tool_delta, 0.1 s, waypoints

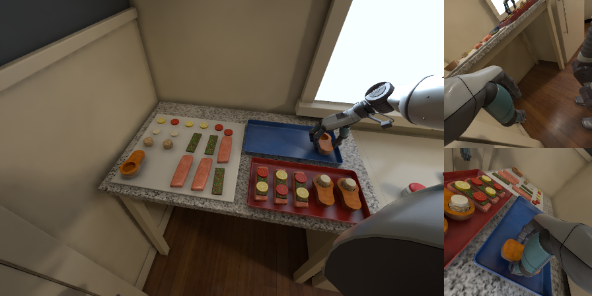R 436 593 599, 1 100 1, -98 1 19, 49, tips 22 22 153, 30 90 155, 6 93 155. L -319 755 27, 4 100 7, -58 8 -81, 35, tips 22 -30 153, 30 -85 155, 6 -86 154. Base. Head -25 46. Camera 1541, 0 72 69, 100 0 0

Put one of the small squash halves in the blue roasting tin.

R500500507500500500507t500496500i500504500m500504500 L500500500500501501501t500500500i501499499m500500500 B500500500 E500500
